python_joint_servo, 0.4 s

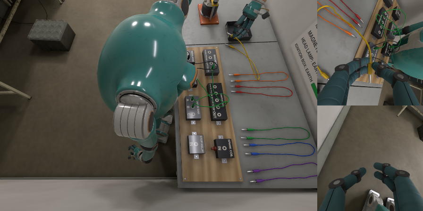R joints 22 -1 125 24 91 41 19, -128 -315 360, -67 7 -74, -38 82 43, 17, tips 0 -18 145, 12 16 146, -12 16 146. L joints 40 97 -28 101 134 -88 56, 352 351 968, -25 -57 -78, -68 -47 57, 5, tips 0 12 145, 12 -9 146, -12 -11 146. Torso joints 452. Base. Camera 161 -339 1580, -14 34 -93, 96 26 -5
right.servo_j([0.379, -0.014, 2.178, 0.427, 1.586, 0.724, 0.336])
right.gripper.move(0.017)
right.move_thumb(0.000, -0.018, 0.145)
right.move_index(0.012, 0.016, 0.146)
right.move_middle(-0.012, 0.016, 0.146)
left.servo_j([0.690, 1.689, -0.485, 1.758, 2.347, -1.531, 0.985])
left.gripper.move(0.005)
left.move_thumb(0.000, 0.012, 0.145)
left.move_index(0.012, -0.009, 0.146)
left.move_middle(-0.012, -0.011, 0.146)
torso.move(0.452)
base.move(0.000, 0.000, 0.000)

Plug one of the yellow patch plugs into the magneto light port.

right.move_thumb(0.000, -0.017, 0.145)
right.move_index(0.012, 0.016, 0.147)
right.move_middle(-0.012, 0.016, 0.147)
left.servo_j([0.558, 1.612, -0.430, 1.705, 2.560, -1.589, 0.484])
left.gripper.move(0.000)
left.move_thumb(0.000, -0.001, 0.139)
left.move_index(0.012, 0.001, 0.142)
left.move_middle(-0.012, 0.000, 0.141)
